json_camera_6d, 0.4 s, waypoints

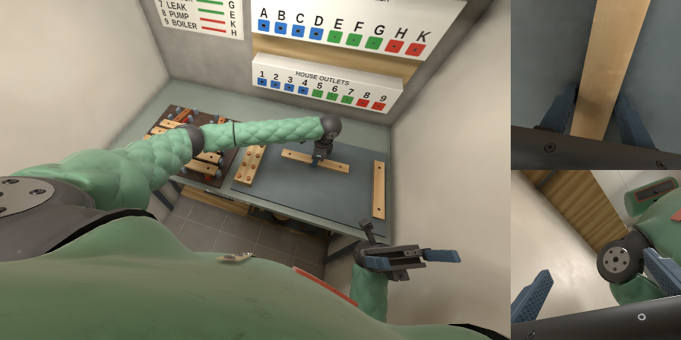R 301 167 379, -11 -37 -92, -99 14 6, 110. L 264 -44 911, 0 52 85, 31 -81 50, 48. Base. Camera 1631, 0 -52 -85
{"right": {"position": [0.301, 0.167, 0.379], "rotation": [-0.102, -0.920, 0.377, -0.989, 0.135, 0.062], "gripper": 0.110}, "left": {"position": [0.264, -0.044, 0.911], "rotation": [-0.951, -0.263, 0.162, 0.309, -0.809, 0.500], "gripper": 0.048}, "base": [0.000, 0.000, 0.000]}

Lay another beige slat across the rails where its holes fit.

{"right": {"position": [0.301, 0.167, 0.379], "rotation": [-0.102, -0.920, 0.378, -0.989, 0.135, 0.062], "gripper": 0.110}, "left": {"position": [0.264, -0.045, 0.910], "rotation": [-0.951, -0.263, 0.163, 0.309, -0.810, 0.499], "gripper": 0.008}, "base": [0.000, 0.000, 0.000]}
